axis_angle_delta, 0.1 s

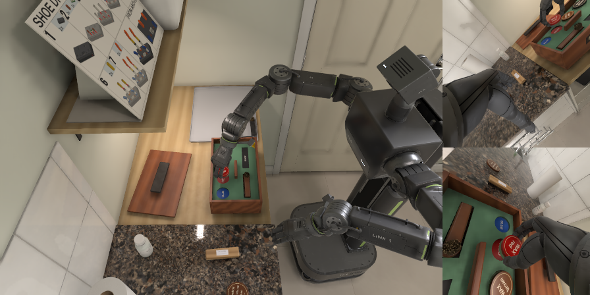R 637 -36 120, 4 -7 -100, 63 78 -3, 43, tips 13 11 104, 20 66 105, 5 67 105, -8 34 48, -18 34 43. L 469 286 190, 0 0 -100, -97 25 0, 81, tips 13 10 103, 18 -89 104, 3 -90 105, -11 -90 102, -24 -88 86. Base. Camera 705 624 1088, -6 -62 -78, -99 14 -3

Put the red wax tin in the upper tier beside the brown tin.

right position: 0.3 0.5 -2.2; rotation: 0.29 -0.76 0.58 0.5; gripper: 2.8; thumb: 0.1 1.9 -0.3; index: -0.1 -1.0 -0.1; middle: 0.0 -0.9 -0.2; ring: 0.0 0.0 0.1; little: 0.0 0.0 0.0
left position: 0.0 -0.1 0.0; rotation: 0.76 -0.59 -0.27 0.1
base: 0.0 0.0 0.0
